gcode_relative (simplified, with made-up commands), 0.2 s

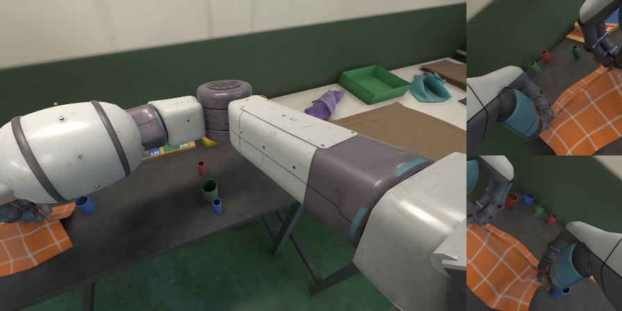R 635 238 90, 1 0 -100, 100 0 1, 0, tips 22 52 153, 30 71 153, 5 63 156. L 673 415 87, 0 -1 -100, -94 35 0, 0, tips 23 -49 152, 34 -61 153, 7 -59 153. Head -32 49. Camera 220 -41 530, 56 -35 -75, -52 -85 0

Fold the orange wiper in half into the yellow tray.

T1 G91 G1 X-0.6 Y0.8 Z29.4
T2 G91 G1 X0.5 Y1.4 Z29.0 A-0.2 B-0.5 C0.0 S0.0
